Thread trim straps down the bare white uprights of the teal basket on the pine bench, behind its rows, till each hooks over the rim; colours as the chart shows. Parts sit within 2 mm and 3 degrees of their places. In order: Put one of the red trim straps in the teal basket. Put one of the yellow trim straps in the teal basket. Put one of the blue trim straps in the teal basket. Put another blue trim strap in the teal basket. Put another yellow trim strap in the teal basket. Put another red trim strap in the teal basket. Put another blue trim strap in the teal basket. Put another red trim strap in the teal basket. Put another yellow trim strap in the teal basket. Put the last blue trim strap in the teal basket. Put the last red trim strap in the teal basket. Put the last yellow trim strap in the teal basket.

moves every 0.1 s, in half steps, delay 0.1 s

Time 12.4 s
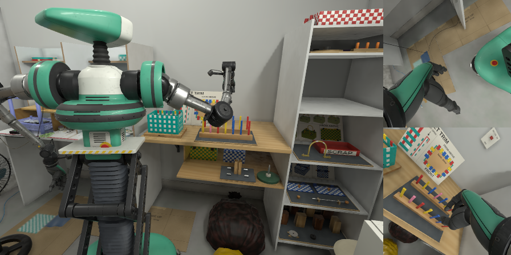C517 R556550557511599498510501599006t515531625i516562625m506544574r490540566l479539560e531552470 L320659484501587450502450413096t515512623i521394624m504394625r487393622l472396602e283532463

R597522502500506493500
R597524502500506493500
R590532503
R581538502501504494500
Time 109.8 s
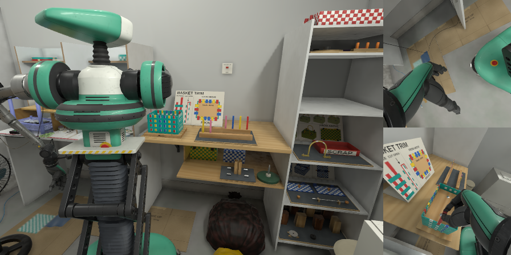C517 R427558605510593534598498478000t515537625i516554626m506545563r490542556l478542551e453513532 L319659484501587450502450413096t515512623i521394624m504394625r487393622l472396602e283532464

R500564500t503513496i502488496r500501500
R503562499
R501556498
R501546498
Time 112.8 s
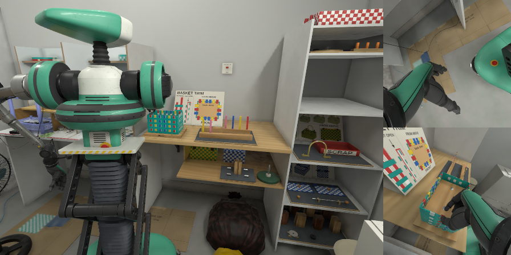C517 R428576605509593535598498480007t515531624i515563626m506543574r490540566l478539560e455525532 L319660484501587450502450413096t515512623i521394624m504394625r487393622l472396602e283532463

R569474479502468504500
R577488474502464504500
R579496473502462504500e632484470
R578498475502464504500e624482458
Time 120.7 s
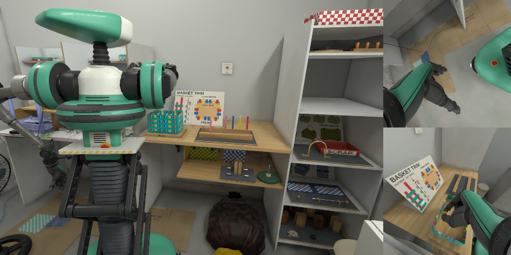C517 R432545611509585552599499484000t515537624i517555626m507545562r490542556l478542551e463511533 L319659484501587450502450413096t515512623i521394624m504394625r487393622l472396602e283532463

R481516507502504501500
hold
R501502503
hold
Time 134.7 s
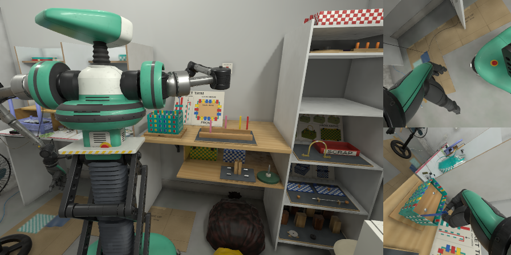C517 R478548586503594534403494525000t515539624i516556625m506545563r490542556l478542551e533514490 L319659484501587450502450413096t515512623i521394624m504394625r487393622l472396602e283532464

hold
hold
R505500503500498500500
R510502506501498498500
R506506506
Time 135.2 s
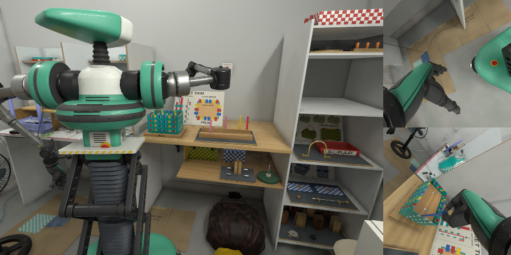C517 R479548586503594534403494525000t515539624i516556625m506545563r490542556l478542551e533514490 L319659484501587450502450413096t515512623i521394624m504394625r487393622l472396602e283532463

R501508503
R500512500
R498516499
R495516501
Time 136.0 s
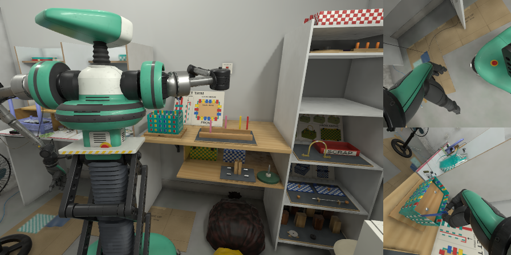C517 R478552587504594534403495525000t515539624i516556625m506545563r490542556l478542551e532515491 L319659484501587450502450413096t515512623i521394624m504394625r487393622l472396602e283532463

R500526500
R504538498
R505546499
R505558499
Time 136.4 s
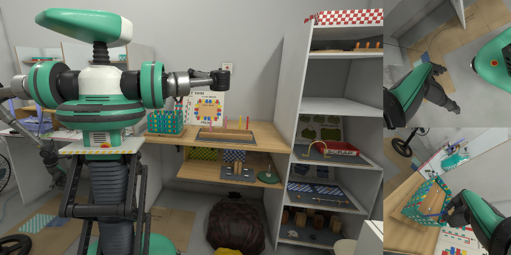C517 R478559587504594534403495525000t515539624i516556625m506545563r490542556l478542551e532517491 L319659484501587450502450413096t515512623i521394624m504394625r487393622l472396602e283532463

R503564499
R500562500
R499556502
R497546501
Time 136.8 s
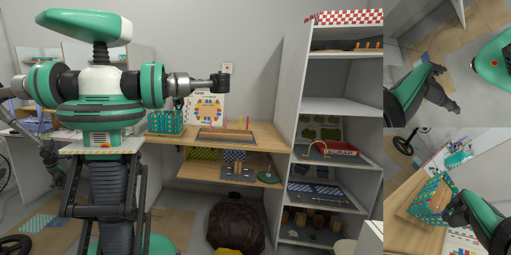C517 R478573587504594534403495525000t515539624i516556625m506545563r490542556l478542551e532520491 L320659484501587450502450413096t515512623i521394624m504394625r487393622l472396602e283532463

R498538499
R498530499e499500502
R497522501
R496512502
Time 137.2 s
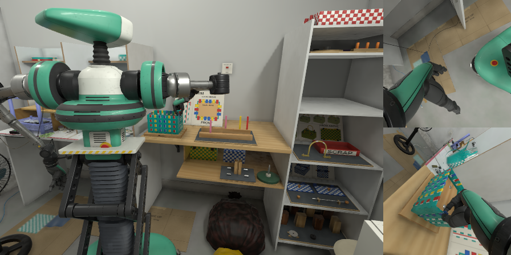C517 R478580587504594534403495525000t515538624i516556625m506545563r490542556l478542551e532522492 L320659484501587450502450413096t515512623i521394624m504394625r487393622l472396602e283532464

R496510500
R496504500
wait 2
R496502500
R496504500i501492497r500501500
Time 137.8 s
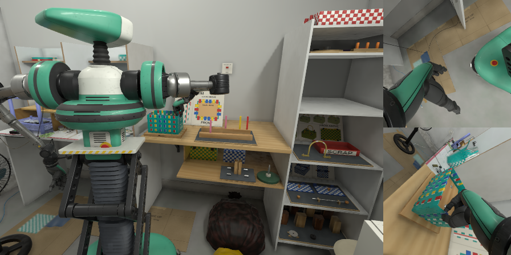C517 R478582587504594535403495525000t515538624i516555624m506545563r490542556l478542551e532522492 L320659484501587450502450413096t515512623i521394624m504394625r487393622l472396602e283532464

hold
R497504501
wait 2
Rt502509497i501494498
Rt501503499i500498499
Rt500499500i500501500
Rt500499500i500502500
Rt500499500
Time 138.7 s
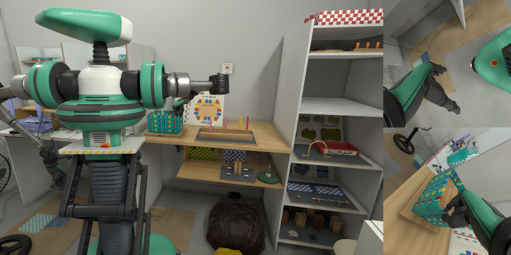C517 R478582587504594535403495525000t515536624i516555624m506545563r490543556l478542551e532522492 L320659484501587450502450413096t515512623i521394624m504394625r487393622l472396602e283532464

Rt500499500i499503500
Rt500498499
Rt501498499
Ri500501500
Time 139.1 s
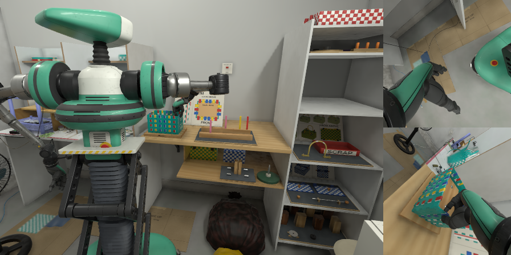C517 R477583587504594535403495525003t514533624i516558624m506545563r490543556l478542551e532522492 L319659484501587450502450413096t515512623i521394624m504394625r487393622l472396602e283532464

Rm500500501
Rt500499501i500502501m500500502r500500503l500499501
Ri500503501m500499507r500498506l501498505
R500498500i499503501m500499504r500499504l500498504
Rm500499507r500498506l501498504
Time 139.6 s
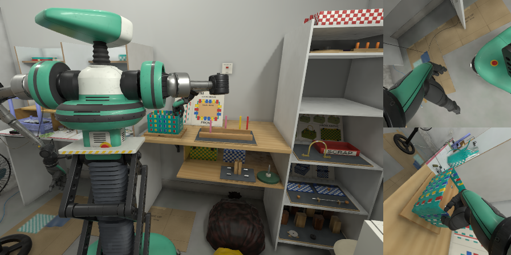C517 R477583587504594535403495525006t515531624i516560625m506545565r490542559l478540552e532522492 L319659484501587450502450413096t515512623i521394624m504394625r487393622l472396602e283532464

R500494500m500500505r500498504l501499505
R501476498m500500505l501500504
R507454500501502498500r500500502
R532446501502514497500m500500502
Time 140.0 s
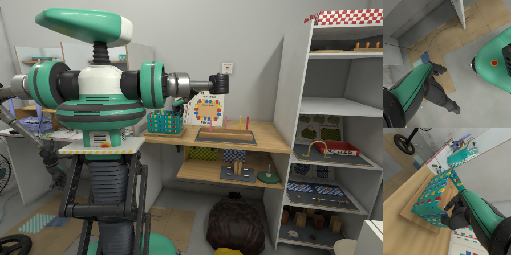C517 R477581587504594535403495525007t515531625i515562626m507544572r490540565l479539559e532522492 L319659484501587450502450413096t515512623i521394624m504394625r487393622l472396602e283532464

R562452502502528492500
R585472502503534490500
R597488502504536489500
R603498504504536489500
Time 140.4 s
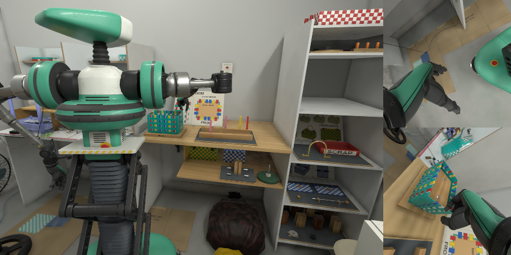C517 R487571588512593535407498538006t515531625i515562626m507544574r490540566l479539559e535519486 L319660484501587450502450413096t515512623i521394624m504394625r487393622l472396602e283532464

R605500505506536490500
R603502504506538490500
R603500504504538489500
R602500505504536489500
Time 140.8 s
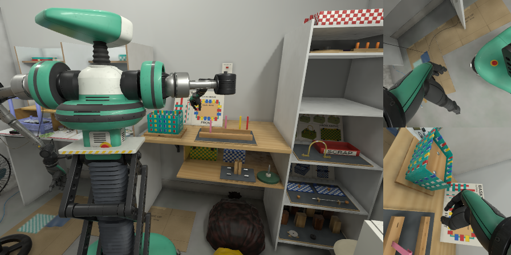C517 R513571588530590532423503564006t515531625i515562626m507544574r490540566l479539559e537520478 L320659484501587450502450413096t515512623i521394624m504394625r487393622l472396602e283532464

R602500505504536489500
R602500505506536487500
R604500506506536487500
R604500506506536490500
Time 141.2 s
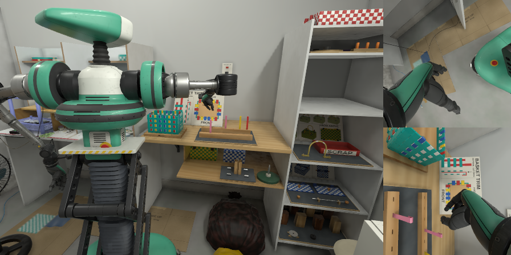C517 R535571589545586525444506583006t515531625i515562626m507544574r490540566l479539559e538520475 L319659484501587450502450413096t515512623i521394624m504394625r487393622l472396602e283532464

R602500505506538490500
R602502505504538489500e500494516
R604502506504536489500
R605498507506536487500
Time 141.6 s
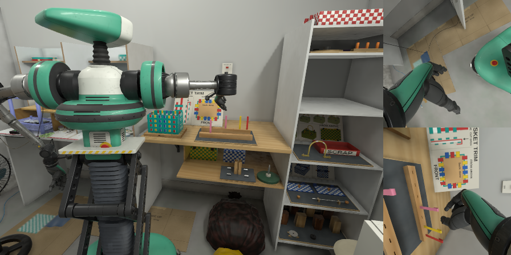C517 R556571589555582515466505594006t515531625i515562626m507544574r490540566l479539559e537520477 L320659484501587450502450413096t515512623i521394624m504394625r487393622l472396602e283532464

R604502506506536487500
R603502508504536489500
R601506507504536489500
R588518509504534489500
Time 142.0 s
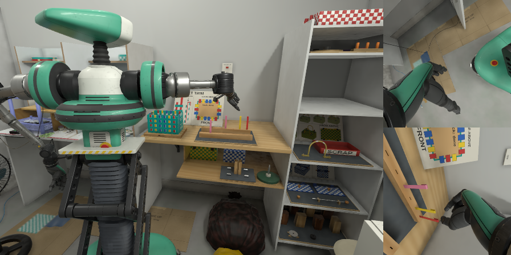C517 R579571590564577502493504600006t515531625i515562626m507544574r490540566l479539559e535520485 L319659484501587450502450413096t515512623i521394624m504394625r487393622l472396602e283532464

R570530507503528490500
R542534504502516492500
R518532501502508497500
R504520500501502498500
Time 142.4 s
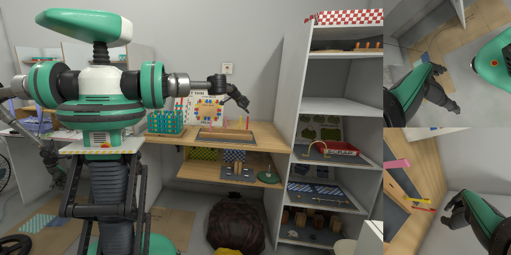C517 R597576591568573488517501599006t515531625i515562626m507544574r490540566l479539559e529523496 L319659484501587450502450413096t515512623i521394624m504394625r487393622l472396602e283532464

hold
hold
hold
hold
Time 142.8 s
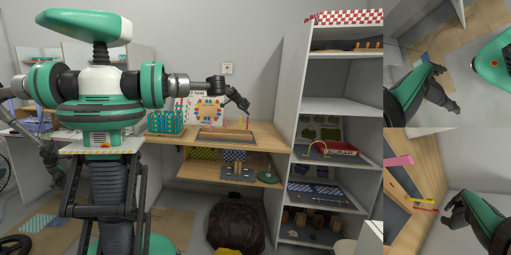C517 R598579591568572488517500598006t515531625i515562626m507544574r490540566l479539559e529524498 L319659484501587450502450413096t515512623i521394624m504394625r487393622l472396602e283532464

R499508502
R498518503
R498526503
R499528502e493504512
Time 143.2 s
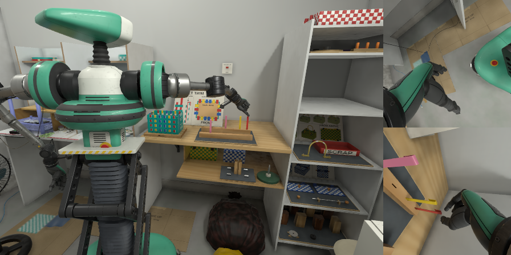C517 R597582591568572488518500598006t515531625i515562626m507544574r490540566l479539559e528525498 L319659484501587450502450413096t515512623i521394624m504394625r487393622l472396602e283532464

R500522500
R500512500
hold
hold
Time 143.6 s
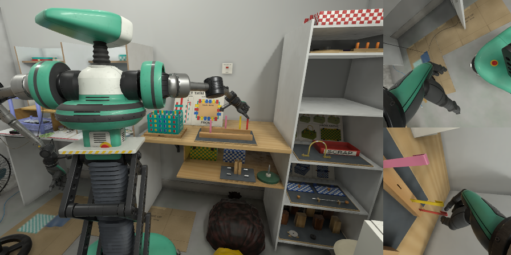C517 R597586592568572488517500598006t515531625i515562626m507544574r490540566l479539559e527526500 L319659484501587450502450413096t515512623i521394624m504394625r487393622l472396602e283532464

Rt500503500i500497500
R500500500t500506500i501494500
hold
Rt500505500i501494500
Rt500505500i501494500
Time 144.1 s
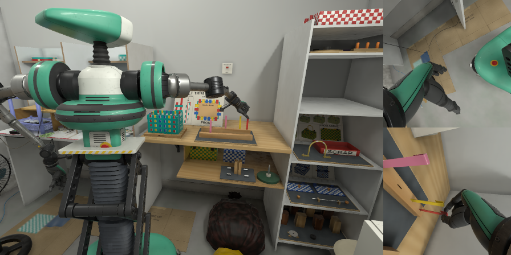C517 R597586592568572488517500598000t515536625i516557626m507544574r490540566l479539559e527526500 L319659484501587450502450413096t515512623i521394624m504394625r487393622l472396602e283532464

Rt500502499i500497499
Rt501507497i501493497m500500498r500500499l500500499
Rt502511496i502489495m500500497r500500497l500500497
Rt502514495m500500497l501500497
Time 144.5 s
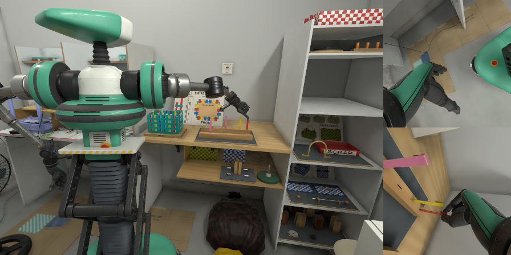C517 R597586592568572488517500598000t515536625i516555626m507544574r490540566l479539559e527526500 L319659484501587450502450413096t515512623i521394624m504394625r487393622l472396602e283532464

Rt502516495i502491496m500500497r500500497
Ri502488496m500500497r500500497l501501498
Rt501514496i502486495m500500497l500500498
Rt501512497m500500497r500500497l500500498
